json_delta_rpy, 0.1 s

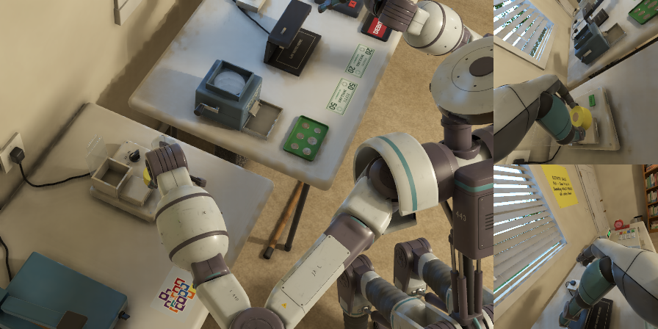R 764 55 346, 54 65 -53, 82 -56 14, 119, tips 21 -14 152, 30 130 154, 6 130 155. L 421 679 152, 13 27 -95, -91 40 -1, 31, tips 21 -23 153, 22 -93 154, 8 -56 78. Camera -567 940 1677, 51 -27 -82, -35 -93 9

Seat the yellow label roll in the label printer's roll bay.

{"left": {"position": {"x": 12.6, "y": 16.9, "z": 2.4}, "rotation": {"roll": -0.1, "pitch": 0.0, "yaw": -0.4}, "grip": 0.13}}
